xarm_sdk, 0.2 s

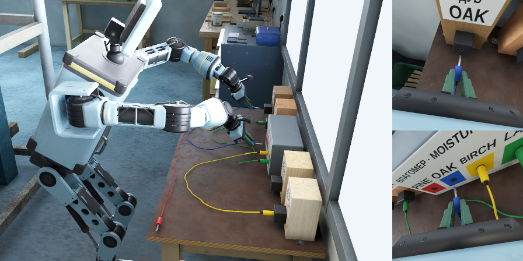R 679 65 62, 62 26 -74, -1 -94 -33, 14. L 680 469 60, 61 11 -78, 1 -99 -13, 14. Base. Camera 598 -1494 879, -9 89 -45, 99 11 2
right.set_servo_cartesian([678.8, 64.7, 61.6, -155.7, -35.7, -15.2])
right.set_gripper_position(108)
left.set_servo_cartesian([679.9, 469.4, 60.2, -170.4, -37.4, -5.2])
left.set_gripper_position(112)
base.move(0.0, 0.0, 0.0)

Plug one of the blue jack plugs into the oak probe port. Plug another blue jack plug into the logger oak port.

right.set_servo_cartesian([683.4, 63.8, 59.2, -155.2, -35.6, -14.9])
right.set_gripper_position(4)
left.set_servo_cartesian([684.7, 469.1, 58.1, -170.6, -37.4, -5.7])
left.set_gripper_position(0)
base.move(0.1, 0.0, 0.0)
